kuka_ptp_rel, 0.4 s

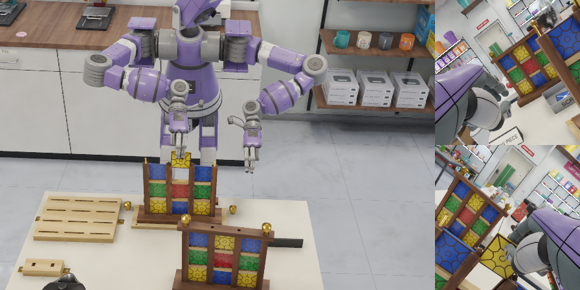R joints 115 26 -102 117 29 -83 96, 536 -2 283, 41 -2 -91, 91 7 41, 0, tips 21 66 112, 21 77 126, 5 77 125, -10 38 59. L joints 106 71 -120 134 -9 -62 104, 476 232 188, 50 0 -87, -87 0 -50, 19, tips 20 -63 113, 21 -97 126, 4 -97 125, -10 -38 59. Torso joints 491. Base. Camera 2001 85 1367, -81 2 -58, -1 100 5

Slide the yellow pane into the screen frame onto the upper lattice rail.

R: PTP_REL {A1 -1.94, A2 1.08, A3 -2.30, A4 1.26, A5 -5.98, A6 1.12, A7 3.98}
R: GRIP(0.5)
L: PTP_REL {A1 0.04, A2 -0.01, A3 0.02, A4 0.00, A5 0.05, A6 0.00, A7 -0.03}
L: GRIP(19.3)
